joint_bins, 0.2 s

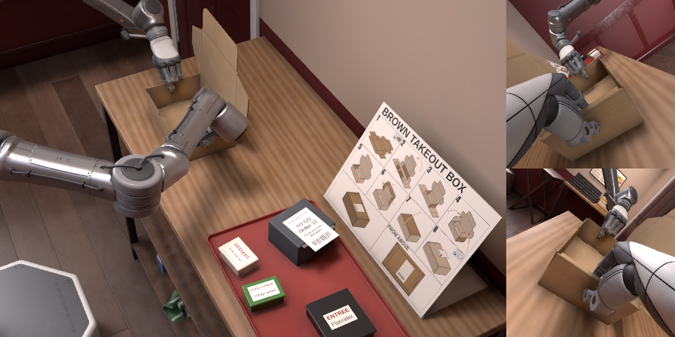R joints 65 53 -65 86 122 -52 -59, 673 -146 55, 3 21 -98, 4 98 21, 0, tips 18 44 131, 18 62 134, 7 49 67, -12 46 60. L joints 79 51 -107 72 -3 46 72, 673 111 60, 1 -31 -95, -1 95 -31, 0, tips 18 -43 132, 18 -62 134, 7 -49 68, -11 -47 61. Torso joints 717. Base. Camera 162 -1462 1333, 32 64 -70, 89 -45 -1

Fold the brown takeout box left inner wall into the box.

128 128 128 128 128 128 128 0 128 128 128 128 128 128 128 128 128 128 128 128 139 126 117 129 119 123 141 0 128 128 128 128 128 128 128 128 128 128 128 128 128 128 128 128
